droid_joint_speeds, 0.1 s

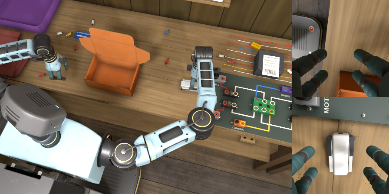R joints 91 58 -97 71 -87 84 6, 542 -415 73, 0 0 -100, -99 -12 0, 74, tips 18 -45 131, 19 45 131, -19 44 131, -19 -45 131. L joints 94 61 -90 123 -86 92 72, 396 205 128, -1 0 -100, 98 18 -1, 38, tips 19 27 131, 19 -27 131, -19 -28 131, -19 27 131. Torso joints 617. Base. Camera -65 -378 1181, 38 14 -91, 26 -96 -4

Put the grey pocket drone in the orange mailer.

[-0.19, -0.06, -0.05, 0.13, -0.03, -0.22, 0.10, 0.33, 0.000, 0.000, 0.000, 0.000, 0.000, 0.000, 0.000, 0.000, 0.000, 0.000, 0.000, 0.000, 0.00, 0.00, 0.00, -0.01, 0.00, 0.00, 0.00, 0.66, 0.000, 0.000, 0.000, 0.000, 0.000, 0.000, 0.000, 0.000, 0.000, 0.000, 0.000, 0.000, -0.001, 0.000, 0.000, 0.00]
